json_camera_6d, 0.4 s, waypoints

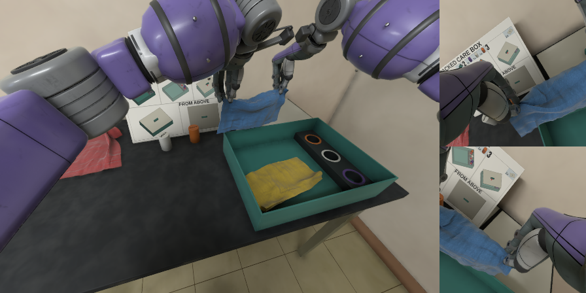R 186 -188 513, 0 74 67, -39 -62 68, 0, tips 16 32 124, 23 45 124, 4 46 125, -12 47 122. L 27 -142 464, 0 74 68, 39 62 -68, 0, tips 16 -40 122, 21 -55 125, 4 -55 125, -13 -51 122. Base. Head 0 42. Camera 442, 0 -74 -67
{"right": {"position": [0.186, -0.188, 0.513], "rotation": [-0.921, 0.264, -0.288, -0.390, -0.619, 0.682], "gripper": 0.000, "thumb": [0.016, 0.032, 0.124], "index": [0.023, 0.045, 0.124], "middle": [0.004, 0.046, 0.125], "ring": [-0.012, 0.047, 0.122]}, "left": {"position": [0.027, -0.142, 0.464], "rotation": [0.922, -0.258, 0.287, 0.386, 0.625, -0.679], "gripper": 0.000, "thumb": [0.016, -0.040, 0.122], "index": [0.021, -0.055, 0.125], "middle": [0.004, -0.055, 0.125], "ring": [-0.013, -0.051, 0.122]}, "base": [0.000, 0.000, 0.000], "head": [0.001, 0.739]}

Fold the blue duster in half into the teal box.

{"right": {"position": [0.186, -0.188, 0.513], "rotation": [-0.921, 0.264, -0.287, -0.390, -0.618, 0.682], "gripper": 0.000, "thumb": [0.017, 0.050, 0.118], "index": [0.020, 0.037, 0.120], "middle": [0.004, 0.042, 0.123], "ring": [-0.012, 0.048, 0.122]}, "left": {"position": [0.027, -0.142, 0.464], "rotation": [0.923, -0.259, 0.286, 0.386, 0.626, -0.678], "gripper": 0.000, "thumb": [0.017, -0.053, 0.117], "index": [0.021, -0.046, 0.122], "middle": [0.004, -0.053, 0.123], "ring": [-0.012, -0.052, 0.122]}, "base": [0.013, 0.016, -0.123], "head": [0.001, 0.737]}
